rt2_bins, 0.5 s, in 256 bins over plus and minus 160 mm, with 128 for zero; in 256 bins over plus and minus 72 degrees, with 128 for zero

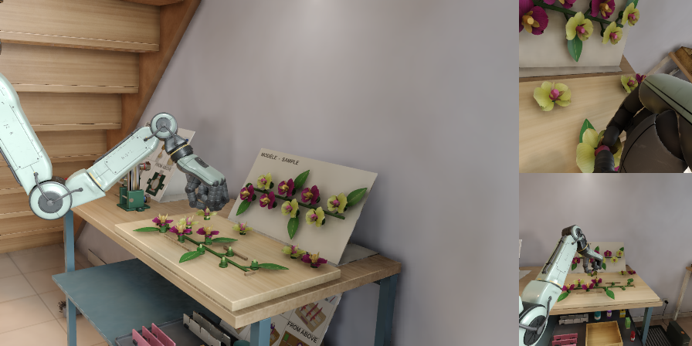R 644 -7 107, 0 1 -100, 86 -50 0, 1, tips 22 40 128, 25 67 131, 8 53 76, -13 51 68. Camera 424 -1309 481, 26 95 -19, 96 -26 5

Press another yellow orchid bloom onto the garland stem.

0 106 59 122 128 128 128 255 128 128 128 128 128 128 128 128 128 128 128 128
